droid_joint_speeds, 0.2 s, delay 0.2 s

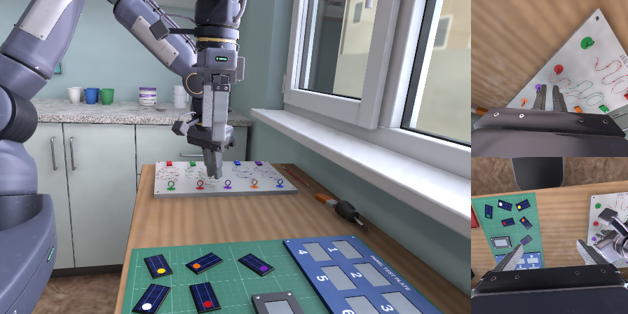R joints -51 41 -17 73 -5 79 39, 441 68 187, 0 0 -100, 0 100 0, 110. L joints -2 27 -2 106 -41 43 65, 482 263 38, 18 13 -97, -60 80 0, 12. Torso joints 436. Camera 358 -450 282, 23 94 -27, 97 -22 6

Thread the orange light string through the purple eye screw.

[0.00, 0.00, 0.00, 0.00, 0.00, 0.00, 0.00, 0.00, 0.00, 0.08, -0.04, 0.02, -0.05, -0.10, 0.05, 0.89, 0.000]
